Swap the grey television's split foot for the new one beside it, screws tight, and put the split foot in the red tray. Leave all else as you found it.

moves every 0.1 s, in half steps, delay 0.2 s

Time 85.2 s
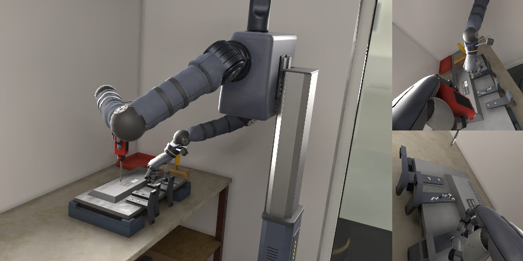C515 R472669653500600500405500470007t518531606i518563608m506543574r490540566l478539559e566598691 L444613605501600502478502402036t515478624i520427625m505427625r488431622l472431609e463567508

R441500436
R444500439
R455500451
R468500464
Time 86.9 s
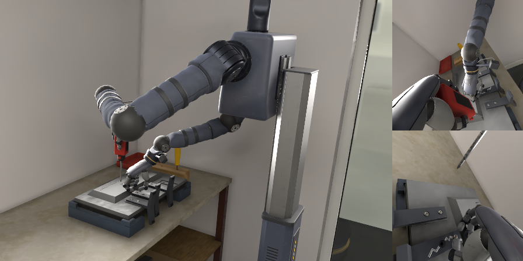C515 R454672633500600500405500470007t518531606i518563608m506543574r490540566l478539559e546602673 L444613605501600502478502402036t515478624i520427625m505427625r488431622l472431609e463567508

hold
Rt500504500i501496500
Rt500505500i501495500
Ri501495500
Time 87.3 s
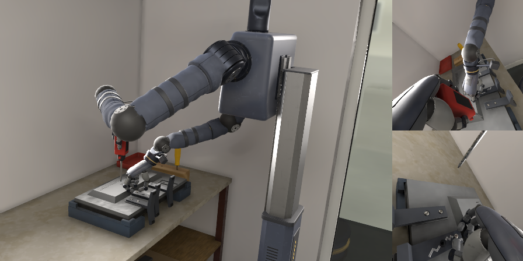C515 R454673633500600500405500470007t518531606i518563608m506543574r490540566l478539559e546602672 L444613605501600502478502402036t515478624i520427625m505427625r488431622l472431609e463567508

Ri500495500
Rt500501500i500495500
Rt500501500i500495500
Rt500499499i500499499
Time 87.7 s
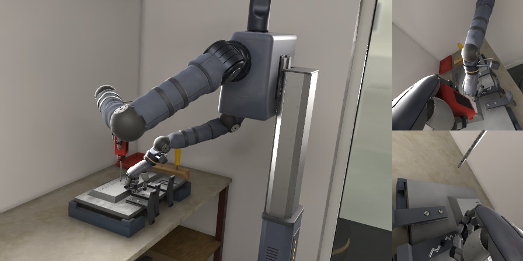C515 R454673633500600500405500470000t518536607i519557608m506543574r490540566l478539559e546602672 L444613605501600502478502402036t515478624i520427625m505427625r488431622l472431609e463567508

Rt501502497i501498497m500500498r500500498l501501498
Rm500500497r500500497
Rt500504499i500496499m500500497r500500497l501500497
Rm500500497r500500497l500500498
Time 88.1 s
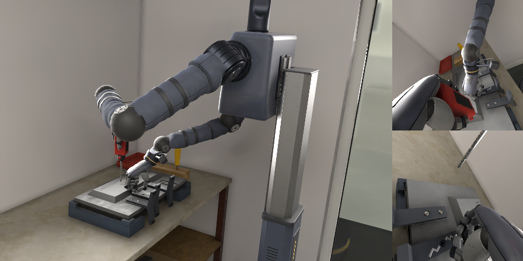C515 R454672633500600500405500470000t518535605i519555607m506543573r490540565l479540558e546602672 L444613605501600502478502402036t515478624i520427625m505427625r488431622l472431609e463567508

Rm500500497r500500497l500500498
R502502501m500500497r500500497l500500498
R502500501i501497498m500500497r500501497l501501498
R502484501
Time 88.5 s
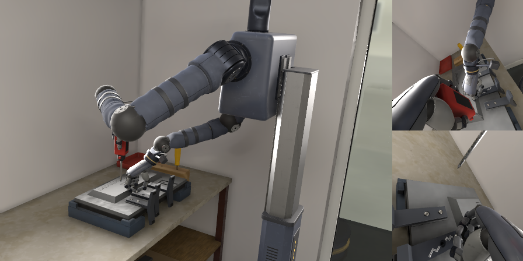C515 R454672633500600500405500470000t518536606i519555608m506543569r490540561l479540556e546602672 L444613605501600502478502402036t515478624i520427625m505427625r488431622l472431609e463567508

R504466508t500503498m500501498l500501498
R518468535t500502499i500498499m500501499r500501499l500500499
R535484565m500501501r500501500l500500501e538490561
R546496583m500500502r500501501e547486568
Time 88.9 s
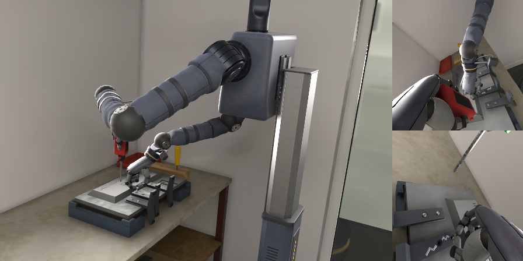C515 R455668634500600500405500470000t518536606i519555608m506544566r490541559l479541553e547602674 L444613605501600502478502402036t515478624i520427625m505427625r488431622l472431609e463567508

R543498584r500500502e549484563
R538500570e540484549
R527500551500502500500e530486537
R516506528
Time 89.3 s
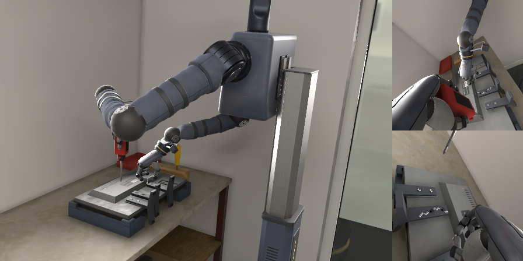C515 R463667649500600500405500470000t517536606i519555608m506544567r490542560l478541554e557599687 L444613606501600502478502402036t515478624i520427625m505427625r488431622l472431609e463567508

R508514513
hold
R500504500
hold
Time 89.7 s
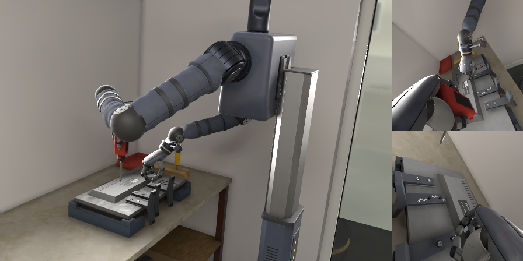C515 R467669657500600500404500471000t517536606i519555608m506544567r490541560l478541554e561597692 L444613605501600502478502402036t515478624i520427625m505427625r488431622l472431609e463567508

hold
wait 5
R501504498
R501510496
R501514498
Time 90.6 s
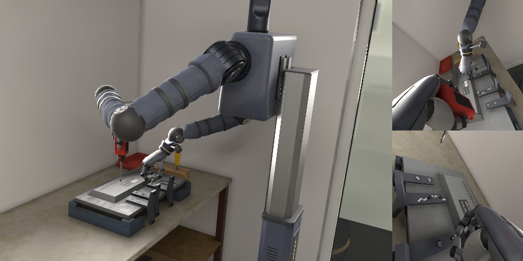C515 R467669657500600500404500471000t517536606i519555608m506544567r490541560l478541554e561597692 L444613605501600502478502402036t515478624i520427625m505427625r488431622l472431609e463567508

R501514503
R501510503
hold
R502500501
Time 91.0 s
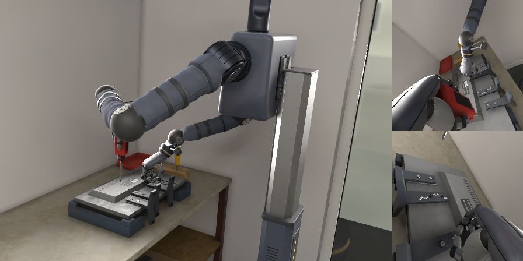C515 R467671657500600500404500471000t517536606i519555608m506544567r490541560l478541554e560598691 L444613605501600502478502402036t515478624i520427625m505427625r488431622l472431609e463567508

hold
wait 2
Rt500501500
Rt500500501i500499500
Rt500498500i500502500
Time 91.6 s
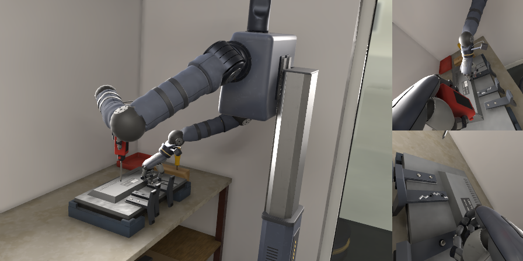C515 R467672657500600500404500471000t517536606i519555608m506544567r490541560l478541554e560598691 L444613605501600502478502402036t515478624i520427625m505427625r488431622l472431609e463567508

Rt500497500i500504500
Rt500494500i499508500m500500501r500500501l500500501
Rt500497500m500500502r500500502l500499502
Rm500499505r500500503l501498503
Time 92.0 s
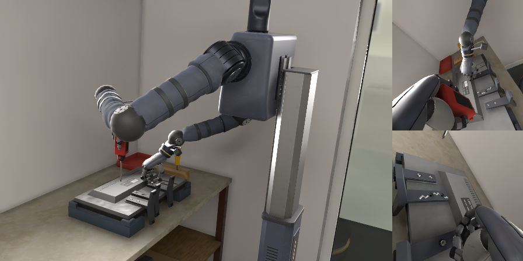C515 R467672657500600500404500471000t517535606i519555608m506544567r490541560l478541554e560598691 L444613605501600502478502402036t515478624i520427625m505427625r488431622l472431609e463567508

Rm500500505l501498503
Rm500499503r500500502
Rm500500502r500500502l500500502
hold
